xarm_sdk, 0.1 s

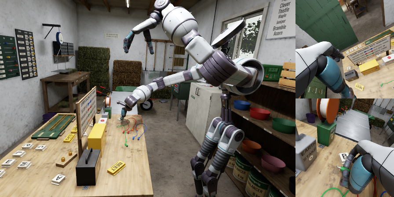R 748 -339 46, 26 -3 -97, -14 -99 0, 0, tips 25 44 132, 28 69 135, 9 56 78. L 697 138 655, 0 0 -100, -100 0 0, 119, tips 21 14 152, 30 -130 154, 6 -130 154. Base. Camera 867 1074 643, -23 -94 -26, -97 23 6
right.set_servo_cartesian([747.9, -339.3, 45.8, -179.9, -15.1, -8.0])
right.set_gripper_position(0)
right.move_thumb(25.0, 43.9, 132.3)
right.move_index(28.3, 69.1, 134.8)
right.move_middle(8.8, 56.0, 78.4)
left.set_servo_cartesian([697.4, 138.3, 654.8, -179.9, -0.2, -90.0])
left.set_gripper_position(850)
left.move_thumb(21.5, 13.6, 151.9)
left.move_index(29.9, -129.6, 153.6)
left.move_middle(5.8, -130.1, 154.5)
base.move(0.0, 0.0, 0.0)

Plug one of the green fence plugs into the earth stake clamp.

right.set_servo_cartesian([752.5, -340.3, 44.2, -179.9, -15.1, -8.0])
right.set_gripper_position(4)
right.move_thumb(27.5, 54.2, 127.2)
right.move_index(29.7, 59.1, 128.9)
right.move_middle(8.9, 56.0, 78.5)
left.set_servo_cartesian([697.5, 138.3, 654.7, -179.9, -0.2, -90.0])
